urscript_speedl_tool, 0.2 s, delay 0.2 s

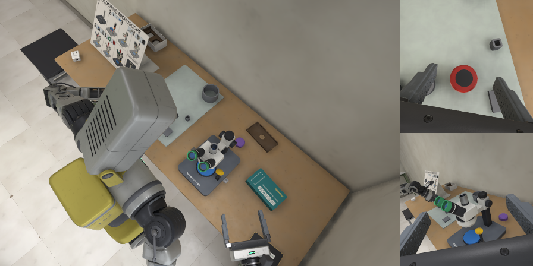R 191 810 98, -13 7 99, 99 1 12, 110. L -117 1062 650, 56 79 26, 42 0 -91, 82. Base. Camera 1170, 6 90 43, 100 -7 0

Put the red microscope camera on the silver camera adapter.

speedl(in_tool([0.000, 0.000, 0.000, 0.00, 0.00, 0.00]), a=5) # right
rq_move(0) # right
speedl(in_tool([-0.020, -0.002, 0.036, 0.00, 0.00, 0.00]), a=5) # left
rq_move(65) # left
set_base([0.000, 0.000, 0.00])
